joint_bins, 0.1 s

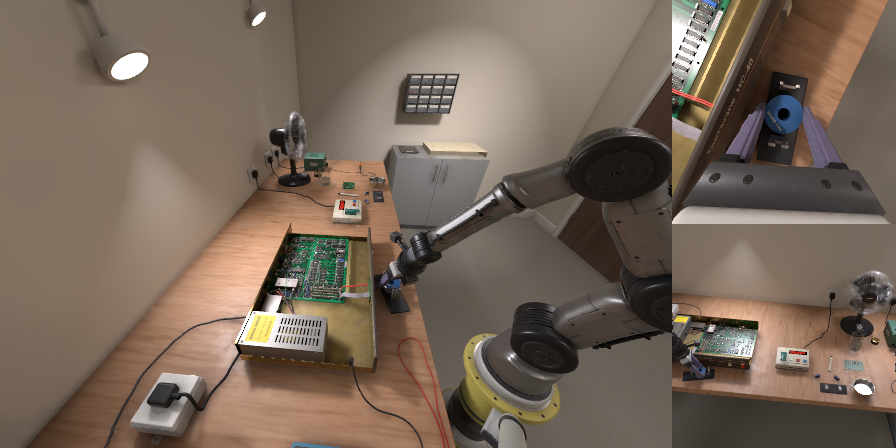R joints -11 -20 53 115 -50 18 -98, 326 5 36, 38 -17 -91, -42 -91 0, 52. Camera 68 443 576, 64 -53 -56, -64 -77 0

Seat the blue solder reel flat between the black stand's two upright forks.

128 128 128 128 128 128 128 220
